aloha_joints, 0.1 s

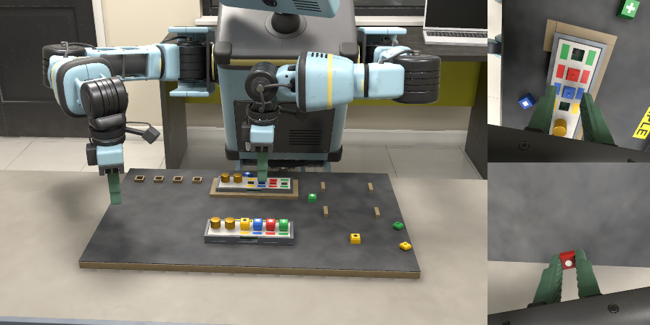R joints 135 55 -98 93 -82 92 -67, 546 -339 74, 0 0 -100, 96 27 0, 17. L joints 132 7 -92 103 100 -87 5, 404 -46 62, 0 0 -100, 100 -1 0, 30. Torso joints 347. Base. Camera 1578 -5 644, -90 -6 -43, -6 100 -1
[2.299, 0.123, -1.597, 1.791, 1.751, -1.524, 0.079, 0.28, 2.353, 0.952, -1.714, 1.628, -1.432, 1.613, -1.174, 0.16, 0.347, 0.000, 0.000, 0.000]

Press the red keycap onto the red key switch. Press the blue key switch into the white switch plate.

[2.316, 0.173, -1.572, 1.798, 1.773, -1.555, -0.002, 0.28, 2.411, 0.909, -1.743, 1.740, -1.385, 1.602, -0.981, 0.08, 0.345, 0.000, 0.000, 0.000]
